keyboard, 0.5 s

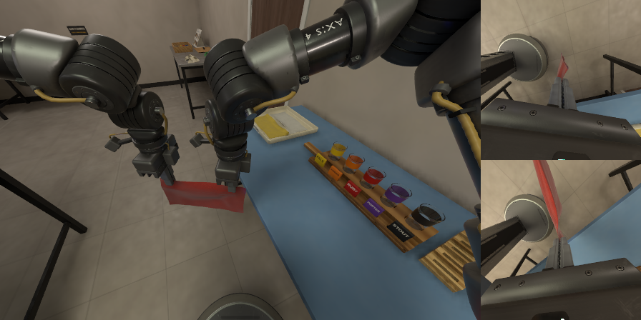R -22 350 270, 0 100 0, 13 0 99, 2. L -199 350 293, 0 100 0, 13 0 99, 2. Base. Head 0 43. Camera 1345, 0 68 73, 100 0 0

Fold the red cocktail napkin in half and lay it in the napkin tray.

R> d1 x2 L> x2 B 0 0 10.8
